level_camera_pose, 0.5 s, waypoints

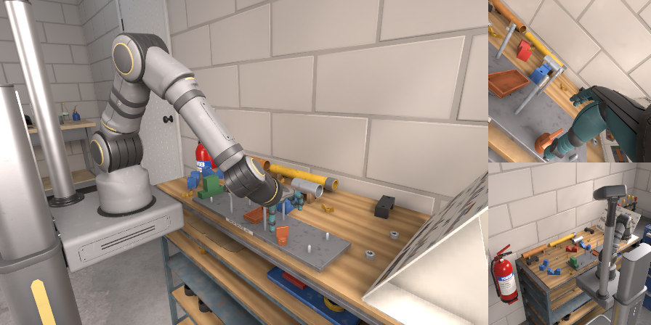R 91 316 585, 15 96 23, 72 -27 64, 81, tips 12 -10 103, 17 90 104, 4 89 106. Base. Camera 411, -1 28 96, 100 4 0
R523579396515596523572473564081t500500500i500500500m500500500 B500500500

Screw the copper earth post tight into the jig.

R522579395508598517556482581059t500516502i501484501m500485499
